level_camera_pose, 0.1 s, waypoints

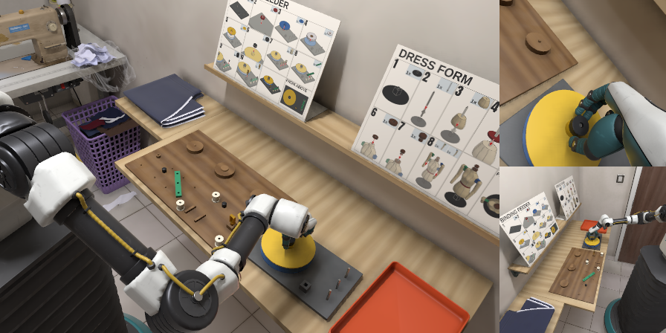R 172 846 679, 0 100 1, 44 -1 90, 32, tips 14 23 125, 24 71 126, 6 70 127, -10 40 66, -21 39 59. Base. Camera 919, 5 66 75, 100 -8 0
R543711420500600501544499590032t500500500i500500500m500500500r500500500l500500500 B500500500

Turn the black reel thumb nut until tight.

R543711420500600500527500596040t500498499i500502499m500503499l500500501
